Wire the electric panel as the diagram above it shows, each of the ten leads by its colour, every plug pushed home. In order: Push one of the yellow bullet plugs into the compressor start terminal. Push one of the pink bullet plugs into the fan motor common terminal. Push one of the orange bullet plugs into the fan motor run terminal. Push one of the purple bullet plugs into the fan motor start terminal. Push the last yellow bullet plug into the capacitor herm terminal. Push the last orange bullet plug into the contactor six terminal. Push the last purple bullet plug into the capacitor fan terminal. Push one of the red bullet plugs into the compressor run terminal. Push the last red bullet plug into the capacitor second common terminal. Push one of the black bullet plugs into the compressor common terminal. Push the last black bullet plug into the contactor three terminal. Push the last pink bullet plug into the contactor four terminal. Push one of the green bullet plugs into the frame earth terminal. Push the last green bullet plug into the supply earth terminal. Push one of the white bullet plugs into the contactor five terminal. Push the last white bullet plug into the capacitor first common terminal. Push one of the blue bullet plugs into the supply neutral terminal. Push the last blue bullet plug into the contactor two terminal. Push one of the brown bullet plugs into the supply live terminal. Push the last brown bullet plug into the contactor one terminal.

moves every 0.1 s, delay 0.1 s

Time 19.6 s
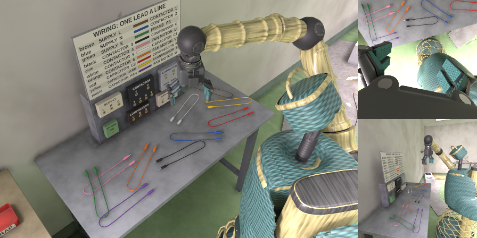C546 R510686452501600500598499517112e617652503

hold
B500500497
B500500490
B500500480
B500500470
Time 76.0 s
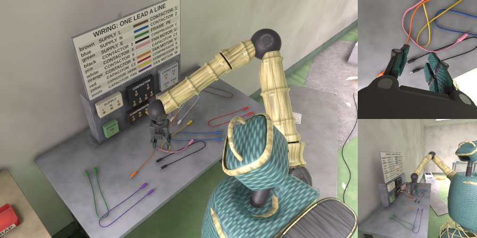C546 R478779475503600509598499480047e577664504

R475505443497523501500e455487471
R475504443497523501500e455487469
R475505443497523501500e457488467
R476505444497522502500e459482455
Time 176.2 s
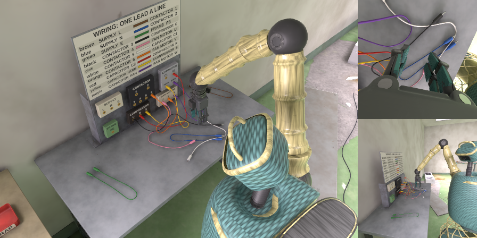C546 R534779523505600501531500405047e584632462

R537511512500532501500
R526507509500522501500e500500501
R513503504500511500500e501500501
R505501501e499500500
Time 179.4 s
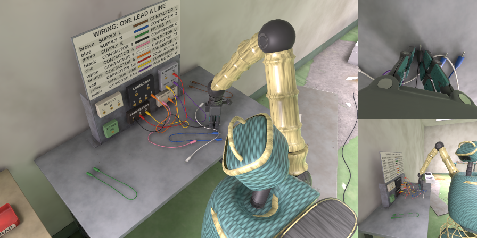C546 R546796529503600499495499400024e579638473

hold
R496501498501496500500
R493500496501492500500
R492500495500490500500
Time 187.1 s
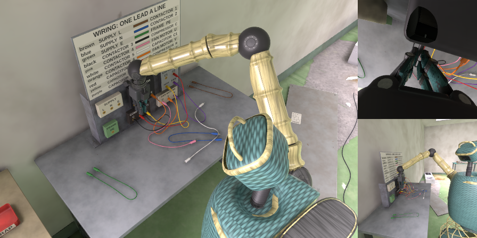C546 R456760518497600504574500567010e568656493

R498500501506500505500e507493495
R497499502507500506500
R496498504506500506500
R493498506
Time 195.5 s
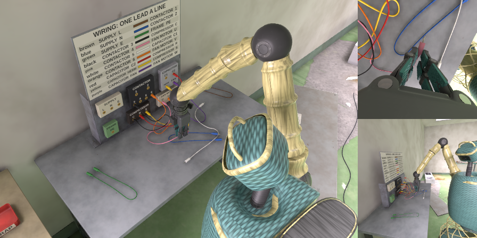C546 R501777498503600503569500428010e574632459

R476478511500456501500e524512537
R476478511500456500500e522515538
R476479511500455500500e518517538
R476479511500456501500e516519536
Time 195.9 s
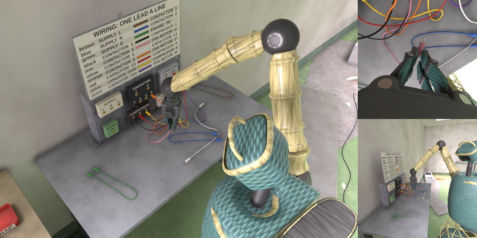C546 R491767503501600504599499487010e584638474

R476479511500456501500e513521535
R476480512500457500500e508523534
R472486517500463500500e498524532
R470493522500471501500e488524528
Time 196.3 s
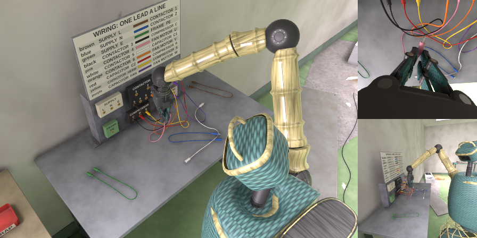C546 R481758508499600503587500549010e587648489

R473501522500483501500e484519520
R480506518e484513512
R489505510501499500500e489507505
R496502502
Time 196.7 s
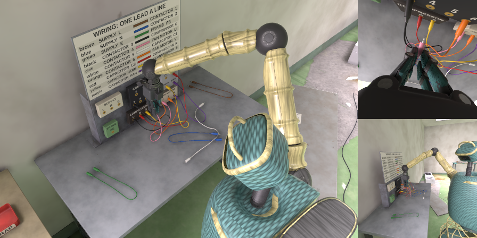C546 R470759517498600502574500567010e581654495

R499499499
hold
hold
hold
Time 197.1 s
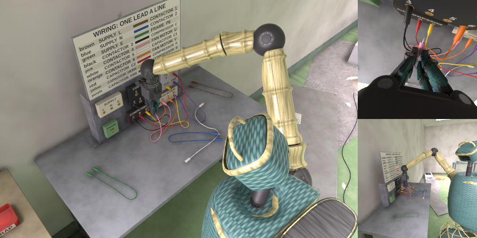C546 R470759517498600503574500567010e580654495

R493501505501500501500
R486502510501500502500
R487502510501500501500
R491501508
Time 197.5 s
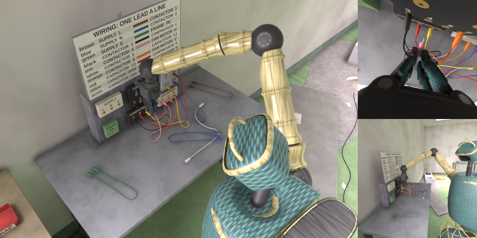C546 R466760520497600504574500567010e577656496

R494499506
R494499506
R493500506
R494501505
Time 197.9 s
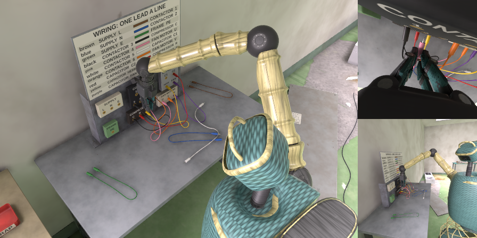C546 R463760523497600504574500567010e574657496

R496500504
hold
hold
hold
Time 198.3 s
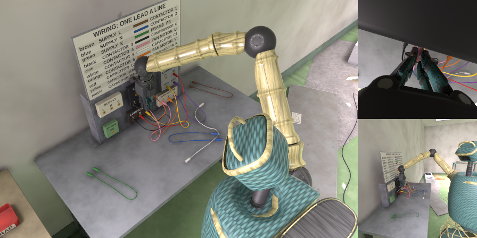C546 R462759524496600504574500567010e574657497

R499501502503500503500
R498501503506500506500e508494496
R497500504507500506500
R495499505506500505500
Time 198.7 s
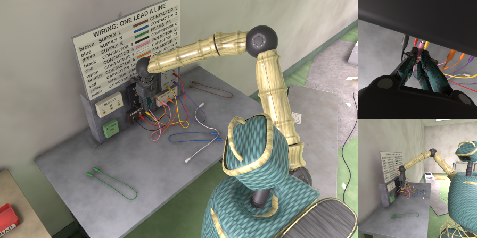C546 R462760524492599509574500567010e575656495

R493498507504501504500
R491498510
R492500509502500502500
R494501507
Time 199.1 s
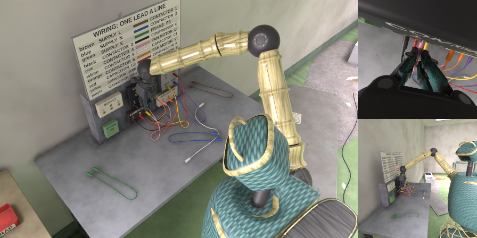C546 R461760526489599512574500567011e575655495

hold
hold
R499501502
R501501499
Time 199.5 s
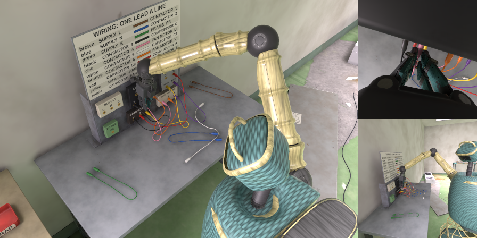C546 R461760526488598513574500567010e575655495

hold
hold
R501500500500500500510
R501500500500500500509
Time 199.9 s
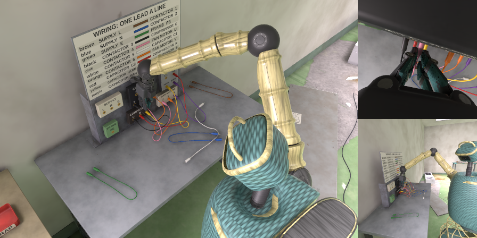C546 R461760526488598513574500567010e576654494

hold
hold
R501498499
R503489495
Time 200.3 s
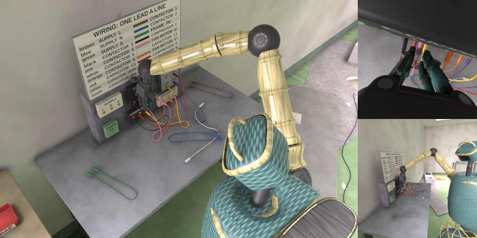C546 R461760526488598513574500567020e576654494

R507479490e513491494
R519479477e523485490
R527487464500499500528e527481484
R512499453499497499500e509486484
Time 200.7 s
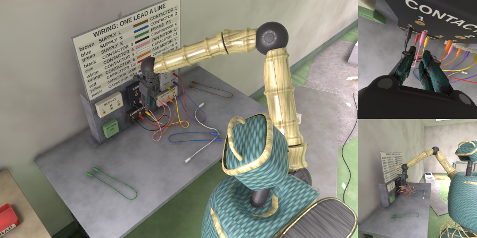C546 R468753516487598514574500568020e585648489

R489510449498496498500e483495488
R469520454497495497500e463503493
R460524459497494497500e452509496
R457524460498493497500e448513496
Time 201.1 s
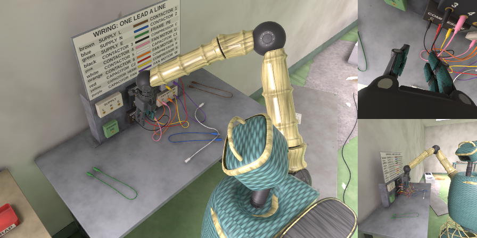C546 R458759497490599510569500573048e572648485

R455524460498493498500
R454524460497493498500
R455524459497493498500e448520492
R455524459498493498500e449522491
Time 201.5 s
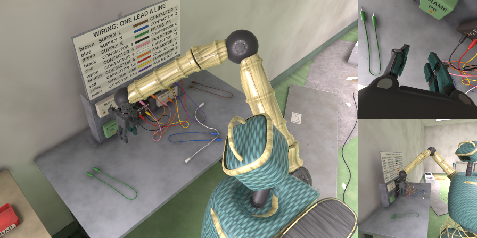C546 R439770480493600506561500579048e549655482

R455524460498493498500e450524489
R456524461498493499500e452525487
R459523464498494499500e455526486
R467517471499495499500e465522488
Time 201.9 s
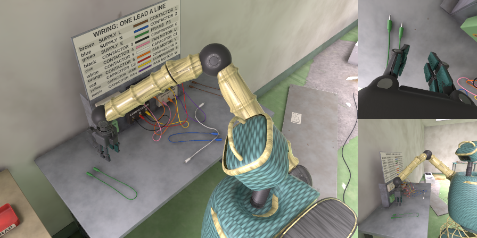C546 R420780463496600502553500585048e528666476

R477512479499497499500
R488506489
R497502497500499501500
hold
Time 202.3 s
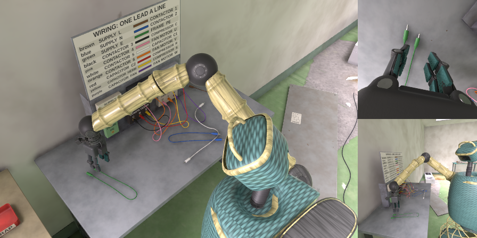C546 R413783458498600502550500587048e521670474

hold
hold
hold
R499509499500501500476
R498518498
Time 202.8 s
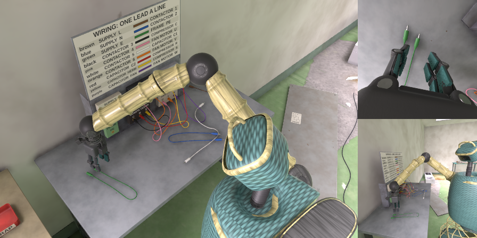C546 R414783458497600502550500587048e521670474

R497524497500501500500
R497524497500501500500
R499520497e492510501
R500515498e495508503
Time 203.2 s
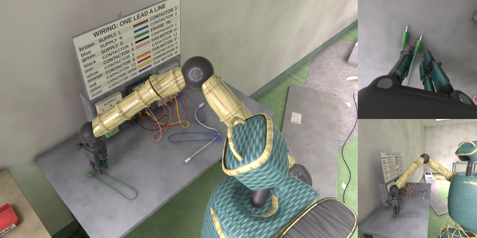C546 R412794456497600502551500586024e516675473

R500509500
R500505499
R499503499
hold
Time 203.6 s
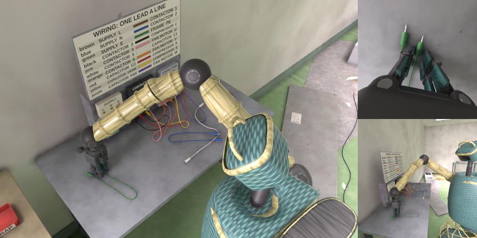C546 R412797456497600502551500586024e515676473

hold
R500502499500500501490
R500502499500500501490
R500503499500500500490
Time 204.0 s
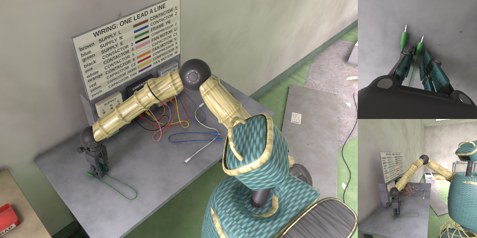C546 R412797456497600502551500586014e515676473

R499502499500500500486
hold
R500502500
R500496500
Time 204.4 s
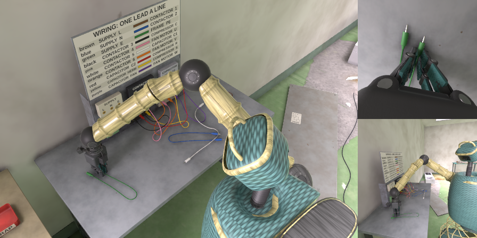C546 R412797456497600502551499586010e515676473

R500486500
R508475506500502500500
R520470515500506500500
R532473524499509500500e534476513
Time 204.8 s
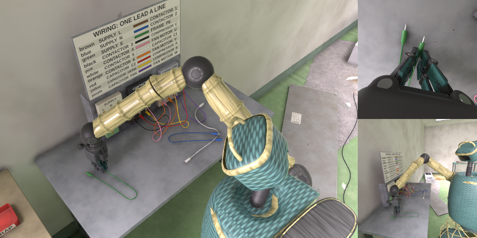C546 R416788459497600502554500584010e521670473

R540481528499510500500e538478516
R544486531500512499500e539478514
R545487533500513499500e540479512
R536490535500511499500e533486512
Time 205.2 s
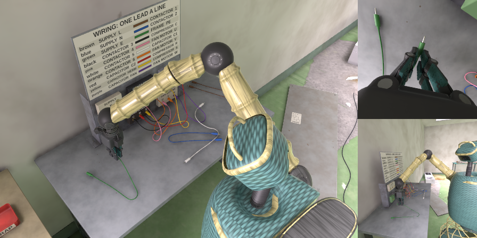C546 R437780474497600502569501572010e539660479

R521497538500509499500e520497513
R504503535500506499500e506506513
R492506526
R490505515
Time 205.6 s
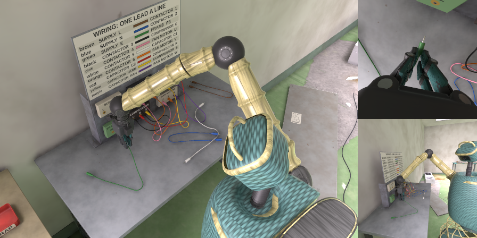C546 R438781487498600502574500567010e543661485

R494502506
hold
hold
hold
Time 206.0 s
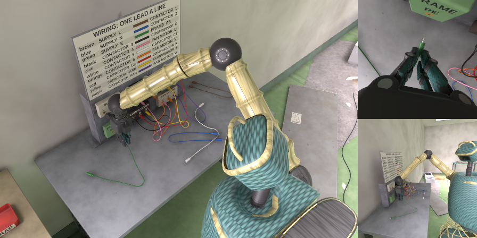C546 R437781488498600502574500567010e542662485

hold
R500500499
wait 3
R492500505501500501500
R486501510
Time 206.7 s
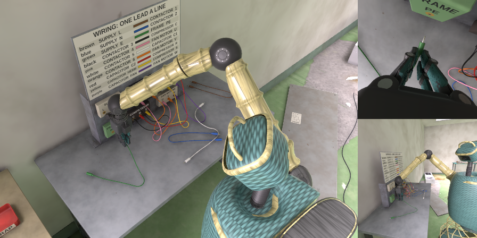C546 R435781489497600503574500567010e541662485

R487502510501500501500
R492501508
R494499506
R494500505
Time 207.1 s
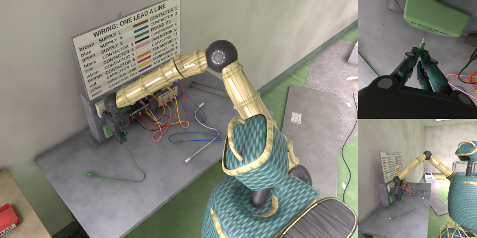C546 R432782492496600504574500567010e539665485

R493501506
R494500506e497506504
R497499504e499504503
Re500501501
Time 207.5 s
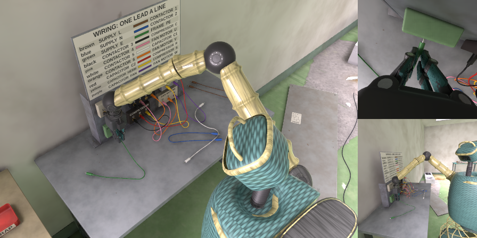C546 R430782494497600504574500567010e537667486

hold
hold
R498500501504500503500
R498500502507500506500
R498499502507500506500
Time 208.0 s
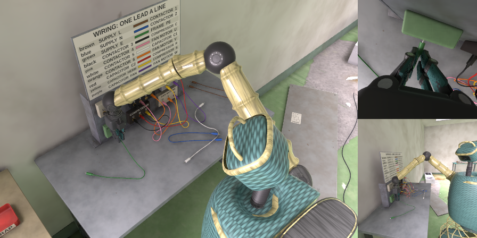C546 R429783494494600507574500567010e537664484

R497498504505500506500
R493498506503500504500
R492497509
hold
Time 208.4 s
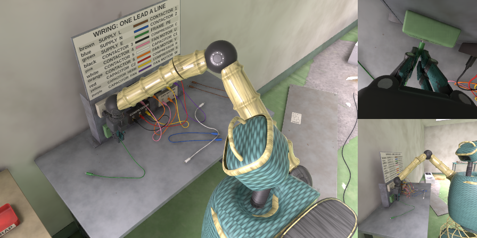C546 R428783495489599512574500567010e537663482

R496498505502500502500
hold
hold
R498498502
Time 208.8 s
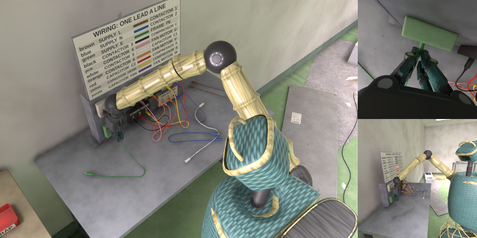C546 R428783496489599512574500567010e537663482

R501499500e503496498
R501499499e503497499
hold
hold
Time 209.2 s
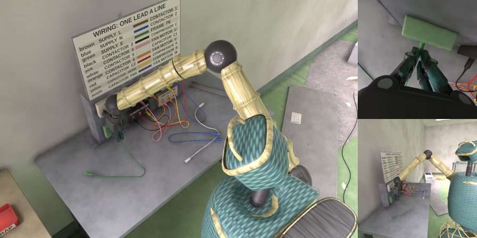C546 R428783496488598513574500567010e538662482

R501498499500501500510
hold
R500498499
hold
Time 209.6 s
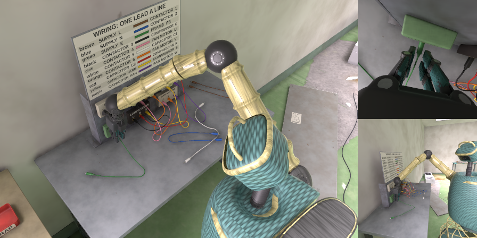C546 R428782496488598513575500567020e538662482

R501495497
R505483494
R514477484500499500500
R526481470e522475486
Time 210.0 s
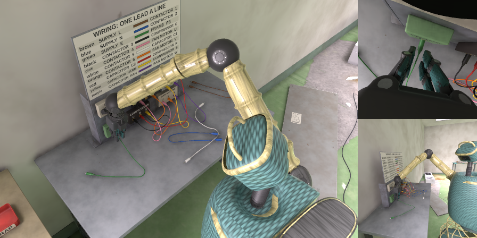C546 R432776490488598513574500567020e541658479

R520492458499495499527e513482487
R497500451498487497500e494500494
R474508451497481496500e475518501
R459513458496479495500e462530505
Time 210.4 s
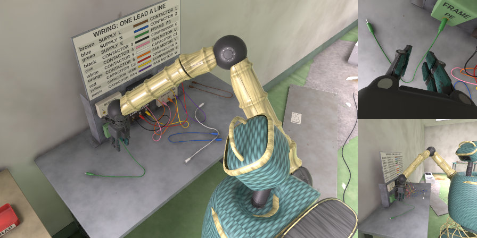C546 R429776470490599508559500581047e540656476

R454514461496478495500e455536504
R452514462497478495500e453539500
R459512467498481496500e459535496
R469509474499486497500e469527493
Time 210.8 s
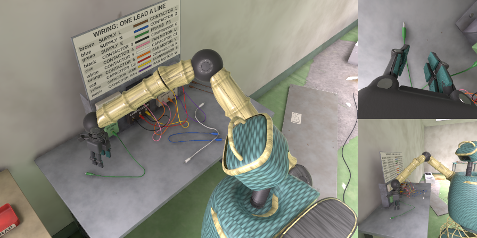C546 R411781457496600502535500594047e521671476

R481505485499491499500e482516495
R492502494e493506498
Re499501500
R501500499
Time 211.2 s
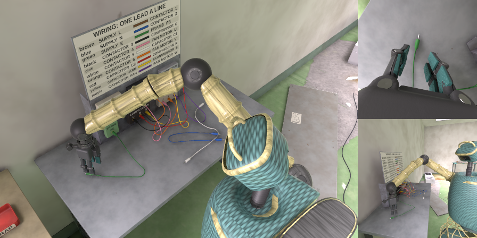C546 R406783453497600501527500596047e516676474

hold
R500505499500499500476
R500514499500497500500
R501521499500495500500
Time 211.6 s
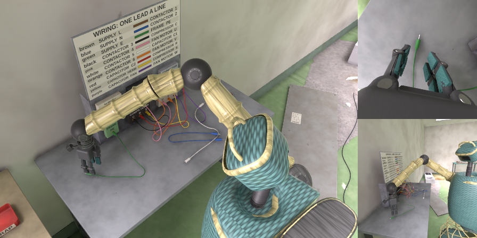C546 R406785453497600501525500597024e515677474

R501524499500495500500
R501522499500496500500e494512505
R500518499e495510504
R500512500e497506502
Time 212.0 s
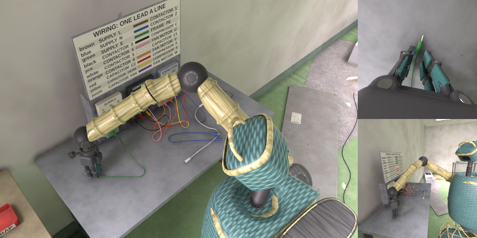C546 R407795452497600500519500598023e513682476

R500507500
hold
R500501499500499500500
hold
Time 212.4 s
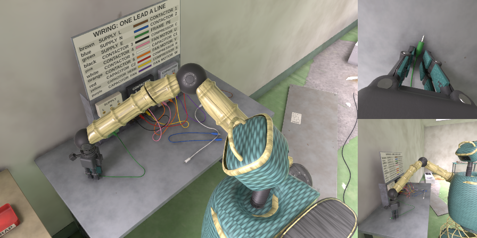C546 R407797452497600501519500598023e512682476

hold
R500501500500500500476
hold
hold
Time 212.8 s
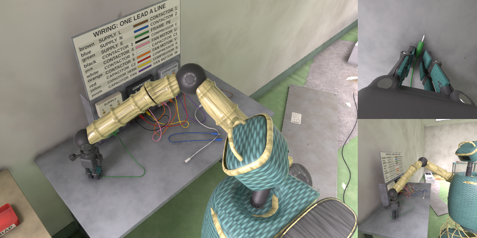C546 R407797452497600501519500598011e512683476

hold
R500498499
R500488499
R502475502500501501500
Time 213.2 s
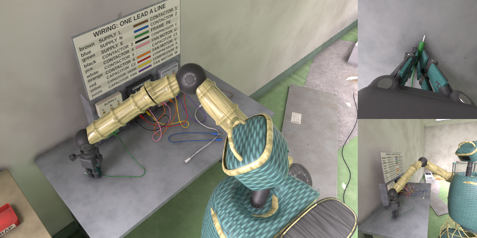C546 R407795452497600501519500598010e513682476

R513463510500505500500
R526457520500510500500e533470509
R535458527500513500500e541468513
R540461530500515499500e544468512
